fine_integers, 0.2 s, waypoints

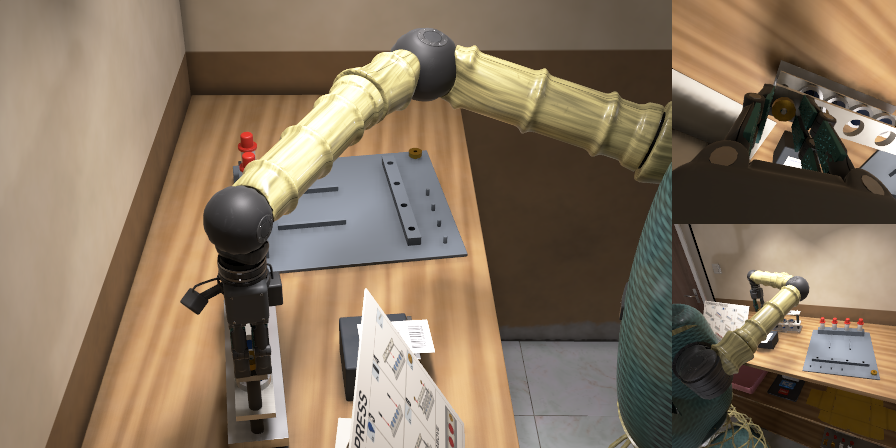R 673 291 177, 0 0 -100, 53 -85 0, 35. Base. Camera 200 1129 1088, 31 -75 -59, -93 -37 -2
67340,29094,17669,30212,8585,1,3497,0,0,0

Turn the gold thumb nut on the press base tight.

67372,29091,17623,30288,8321,-2,1,14,6,1
